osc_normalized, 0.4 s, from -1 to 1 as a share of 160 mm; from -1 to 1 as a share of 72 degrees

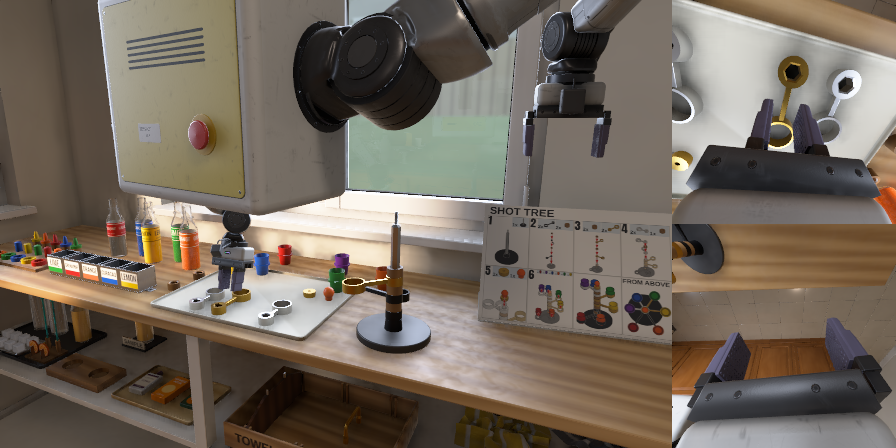R 398 -364 1238, 0 0 -100, 34 -94 0, 94. L 302 375 861, -27 -7 -96, -23 97 0, 28. Base. Camera -432 -508 1294, 78 58 -23, 59 -81 0

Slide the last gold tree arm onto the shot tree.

[0.000, 0.000, 0.000, 0.000, 0.000, 0.000, -1.00, 0.003, 0.019, -0.046, 0.000, 0.001, -0.019, 0.41, 0.000, 0.000, 0.000]
